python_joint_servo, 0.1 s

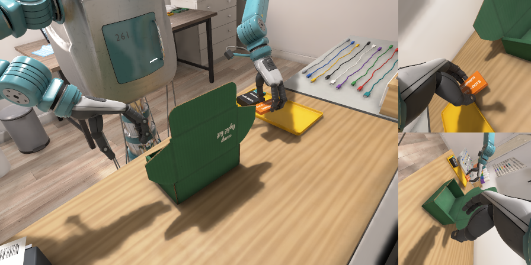R joints 62 77 -67 116 100 -41 -56, 451 -274 180, 36 2 -93, 21 97 11, 60, tips 15 9 125, 21 84 125, 4 84 125. L joints 86 43 -102 102 46 -51 62, 539 166 108, 0 0 -100, -96 27 0, 40, tips 15 -20 124, 21 -74 125, 4 -75 125. Torso joints 350. Base. Camera 901 -465 537, -59 54 -60, 72 69 -8
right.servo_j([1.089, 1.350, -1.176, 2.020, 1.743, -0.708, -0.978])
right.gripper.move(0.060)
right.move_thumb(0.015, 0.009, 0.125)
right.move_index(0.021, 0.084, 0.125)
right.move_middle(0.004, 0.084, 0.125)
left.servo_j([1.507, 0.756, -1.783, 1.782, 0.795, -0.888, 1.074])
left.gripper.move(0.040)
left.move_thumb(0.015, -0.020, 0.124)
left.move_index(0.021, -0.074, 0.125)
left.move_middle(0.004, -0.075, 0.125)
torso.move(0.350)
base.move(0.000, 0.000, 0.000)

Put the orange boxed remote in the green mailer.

right.servo_j([1.089, 1.350, -1.176, 2.021, 1.743, -0.709, -0.977])
right.move_thumb(0.016, 0.010, 0.125)
left.servo_j([1.538, 0.742, -1.812, 1.747, 0.954, -0.742, 0.789])
left.gripper.move(0.025)
left.move_thumb(0.016, -0.034, 0.122)
left.move_index(0.021, -0.065, 0.124)
left.move_middle(0.004, -0.069, 0.124)
